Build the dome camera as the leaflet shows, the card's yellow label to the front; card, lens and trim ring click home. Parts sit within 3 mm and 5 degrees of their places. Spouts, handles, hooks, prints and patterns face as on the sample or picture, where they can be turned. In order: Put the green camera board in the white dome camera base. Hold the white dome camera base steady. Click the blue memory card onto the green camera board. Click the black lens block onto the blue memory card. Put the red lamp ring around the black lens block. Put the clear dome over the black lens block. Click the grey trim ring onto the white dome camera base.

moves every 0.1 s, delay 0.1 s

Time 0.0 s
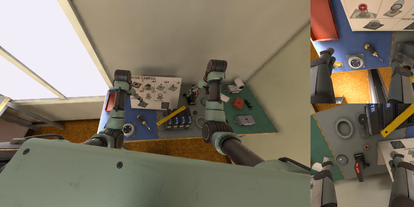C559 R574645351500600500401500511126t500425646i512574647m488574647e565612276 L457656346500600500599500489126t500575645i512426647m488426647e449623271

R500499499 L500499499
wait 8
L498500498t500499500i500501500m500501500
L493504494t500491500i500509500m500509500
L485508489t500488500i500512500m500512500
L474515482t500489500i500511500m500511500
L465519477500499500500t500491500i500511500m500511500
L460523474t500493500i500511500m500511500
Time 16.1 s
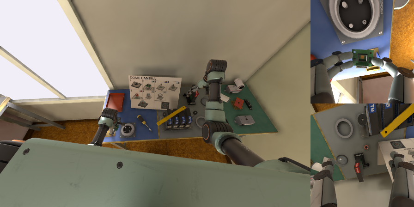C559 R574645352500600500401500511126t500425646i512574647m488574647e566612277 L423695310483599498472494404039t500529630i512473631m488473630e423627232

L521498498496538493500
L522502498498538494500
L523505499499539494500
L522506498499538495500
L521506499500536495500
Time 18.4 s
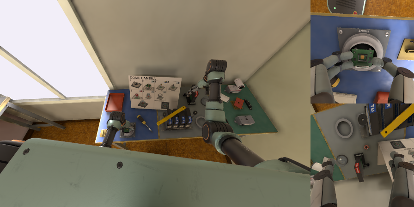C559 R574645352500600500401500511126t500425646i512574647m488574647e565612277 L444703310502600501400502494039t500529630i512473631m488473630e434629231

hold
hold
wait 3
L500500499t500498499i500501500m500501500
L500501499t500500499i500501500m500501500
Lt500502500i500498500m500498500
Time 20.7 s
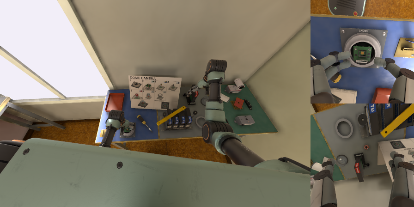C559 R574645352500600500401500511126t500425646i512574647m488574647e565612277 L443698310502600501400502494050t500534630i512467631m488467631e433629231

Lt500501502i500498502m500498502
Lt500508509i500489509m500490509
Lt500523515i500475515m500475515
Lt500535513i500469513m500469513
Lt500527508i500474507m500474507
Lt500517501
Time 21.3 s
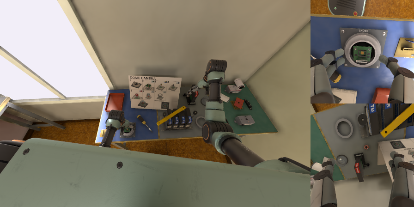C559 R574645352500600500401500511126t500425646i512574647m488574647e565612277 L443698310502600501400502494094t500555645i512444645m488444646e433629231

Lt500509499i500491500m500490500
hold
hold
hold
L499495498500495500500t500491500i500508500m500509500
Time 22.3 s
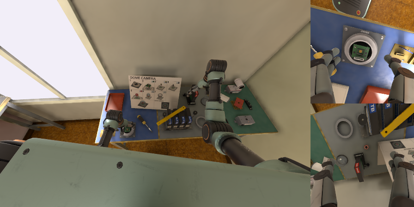C559 R574645351500600500401500511126t500425646i512574647m488574647e565612277 L441694308502600502404502473105t500562645i512439647m488439647e430628228

L472487487501463499500t500494500i500511500m500511500
L466492486501462499500t500494500i500511500m500511500
L461497485501461498500t500493500i500512500m500512500
L461501486502462498500t500492500i500512500m500512500
L464504488502465498500t500492500i500512500m500512500
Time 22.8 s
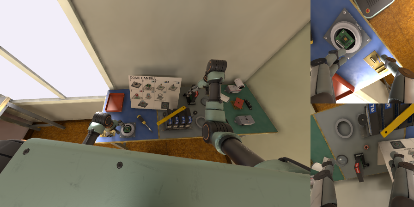C559 R574645352500600500401500511126t500425646i512574647m488574647e565612277 L427689302502600505439505421080t500552645i512456647m488455647e408620222

L469507490502470498500t500491500i500512500m500512500
L478509493502479498500t500491500i500512500m500512500
L488510495501488499500t500491500i500512500m500512500
L496506497501494500500t500488500i500512500m500512500
Lt500488500i500511500m500511500
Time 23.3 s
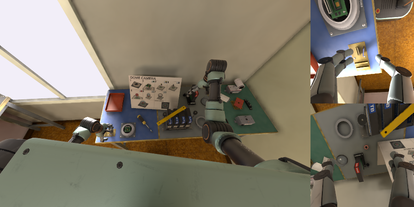C559 R574644352500600500401500511126t500425646i512574647m488574647e566612277 L413693298502600509480509402050t500540646i512473647m488473647e393610220

L500499499500500500500t500488500i500505500m500505500
L500499499t500488500i500505500m500505500
Lt500488500
Lt500494498i500507498m500507498
Lt500497500i500501500m500501500
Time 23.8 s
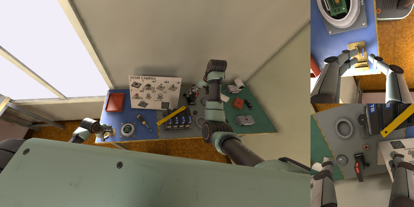C559 R574645352500600500401500511126t500425646i512574647m488574647e566612277 L412694298502600509482509402022t500522646i512483647m488483647e393610219

Lt500495499i500504499m500504499
Lt500487496i500508497m500508497
Lt500499500i500499500m500500499
L501499499i500496501m500496501
hold
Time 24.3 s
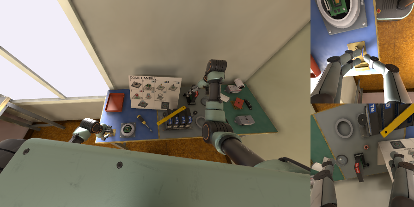C559 R574645352500600500401500511126t500425646i512574647m488574647e566612277 L412694298502600509482509402004t500511643i512490645m488490644e393610219

hold
L501499499t500501501
hold
hold
L501507500
L501515500
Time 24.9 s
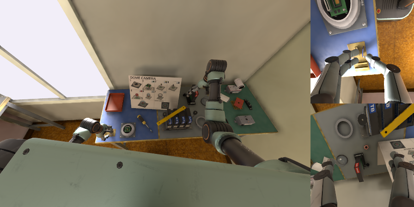C559 R574645352500600500401500511126t500425646i512574647m488574647e566612277 L413694298502600509482509402016t500517646i512484646m488484646e393610219

L501518500
L501516499
L500509499
hold
L500499499
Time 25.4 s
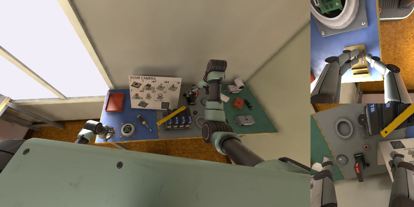C559 R574645352500600500401500511126t500425646i512574647m488574647e566612277 L413701298502600509482509402016t500517646i512484646m488484646e399614220

hold
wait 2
Lt500495500i500504500m500505500
L500500499
Lt500495500i500505500
Lt500495500i500505500m500505500
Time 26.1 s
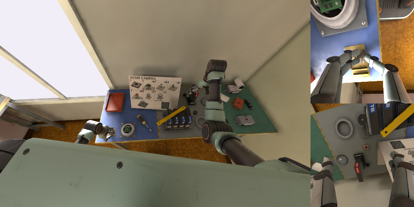C559 R574645352500600500401500511126t500425646i512574647m488574647e566612277 L413702298502600509482509402009t500513646i512487646m488488647e399614220

Lt500495500i500505500m500505500
Lt500495500i500505500m500505500
Lt500495500i500505500m500505500
L501498499t500497498i500502499m500502499
L501491499t500491495i500506497m500506497
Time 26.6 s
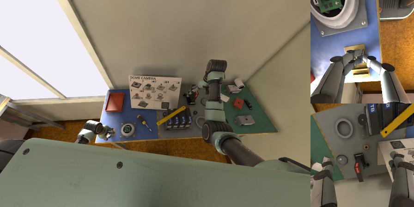C559 R574645352500600500401500511126t500425646i512574647m488574647e566612277 L413701298502600509482509402000t500508646i512492647m488492647e399614220

L502483500500499500500t500485491i500510494m500511494
L508479504500498500500t500485492i500511495
L518479508500496500500t500485493i500511495m500512495
L531477514499493501500
L541477519499491501500
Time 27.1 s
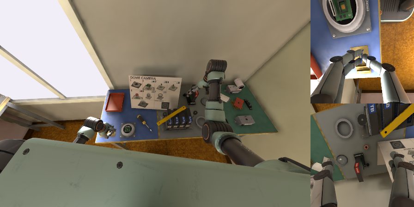C559 R574644352500600500401500511126t500425646i512574647m488574647e566612277 L418693301501600509486509401000t500507645i512493646m488493646e398614220

L547483522499489500500
L547492522500489500500
L543499519501490500500
L533505513501493500500
L520509507501496500500
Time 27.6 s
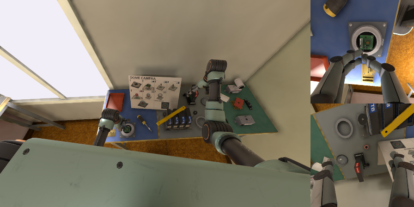C559 R574645352500600500401500511126t500425646i512574647m488574647e565612277 L439688311500600509503509400000t500507645i512493646m488493646e425627227

L509512503501498500500
L502508500
hold
hold
hold
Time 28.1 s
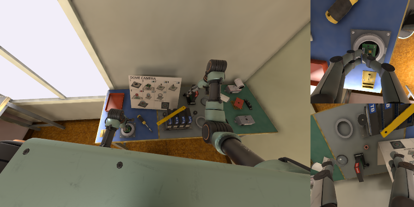C559 R574645352500600500401500511126t500425646i512574647m488574647e566612277 L444692313499600509506509401000t500507645i512493646m488493646e434629229

hold
hold
L499499499
L498499499
hold
hold
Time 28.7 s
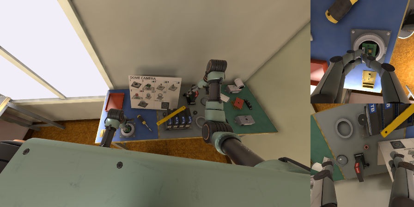C559 R574645352500600500401500511126t500425646i512574647m488574647e565612277 L443692313499600509506509401000t500507645i512493646m488493646e434629229

hold
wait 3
L500501499
L501503499
L502504499501501500500
L501504499
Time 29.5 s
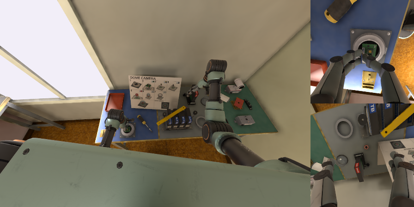C559 R574645352500600500401500511126t500425646i512574647m488574647e565612277 L443693313499600509506509401000t500507645i512493646m488493646e434629229

L500504498
L500504499
L500504499
L500499499
hold
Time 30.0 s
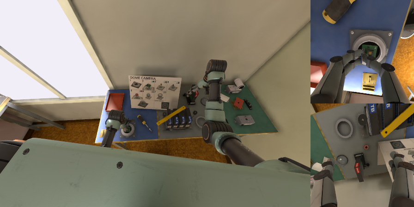C559 R574645352500600500401500511126t500425646i512574647m488574647e565612277 L443695314499599510505510401000t500507645i512493646m488493646e434629229

hold
hold
hold
Lt500486493m500513494
hold
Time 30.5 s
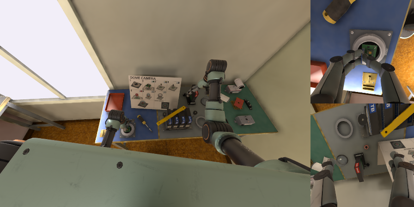C559 R574645352500600500401500511126t500425646i512574647m488574647e565612277 L444694313499599510505510401000t500507645i512493646m488493646e434629228

L500501499t500479488i500517492m500519490
L500504499t500476485i500520490m500521488
L500506499t500475484m500521488
L500507499
L500508499t500476485
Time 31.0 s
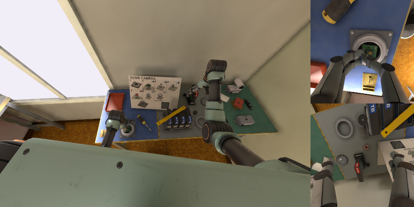C559 R574645352500600500401500511126t500425646i512574647m488574647e565612277 L443695314499599511505511401000t500506644i512493646m488494646e434629229

L499509499
L499510498499500500500
hold
hold
L500505498t500478487m500521489
L500503498t500489495i500510496m500510496
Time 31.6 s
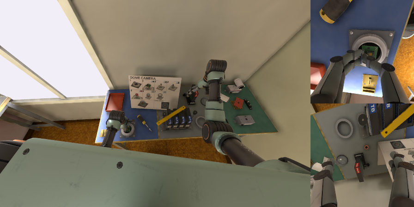C559 R574645352500600500401500511126t500425646i512574647m488574647e565612277 L443697314499599510505510401000t500506644i512493646m488493646e434629230

L500500498t500501500i500500501m500500501
Lt500501500i500498500m500498500
Lt500502500i500497500m500497500
Lt500503499i500496499m500496499
Lt500510500i500491500m500491500
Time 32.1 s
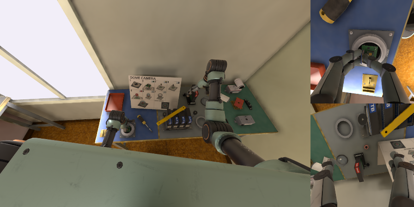C559 R574645352500600500401500511126t500425646i512574647m488574647e565612277 L444696313499600510505510401000t500508645i512491646m488491646e434629229

Lt500513500i500489500m500489500
Lt500511501
L500498500t500506501
L500495500
L500488499
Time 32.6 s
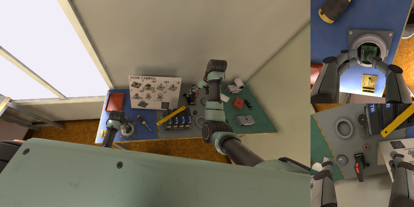C559 R574645352500600500401500511126t500425646i512574647m488574647e565612277 L444697313499600510505510401024t500521645i512480646m488480646e435629229

L499480499500499500500
L498473500500491499500
L497470501499481498500
L496470503499471496500
L495472504499464495500
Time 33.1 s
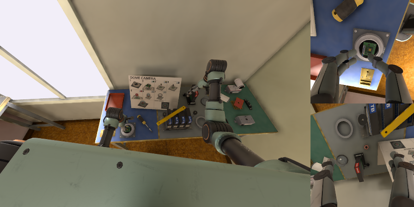C559 R574645352500600500401500511126t500425646i512574647m488574647e565612277 L443686314499600509518509402026t500522645i512479646m488479646e432628229

L494472504499461495500
L494472504498460495500
L494473504498461495500
L494473504499461495500
L494473504499460495500
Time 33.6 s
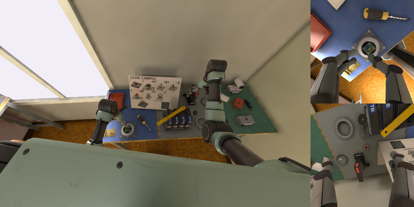C559 R574645352500600500401500511126t500425646i512574647m488574647e565612277 L440672316503600508576503435026t500522645i512479646m488479646e424628234

L495473504498460495500
L495473504498460495500
L494473504498460494500
L494476503498463494500
L495477503498467495500
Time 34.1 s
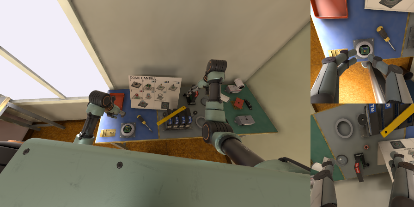C559 R574645351500600500401500511126t500425646i512574647m488574647e565612277 L437658318506599508600494500026t500522645i512479646m488479646e412624241

L497483502498475496500
L498488501499483498500
L499493500500491499500
hold
hold
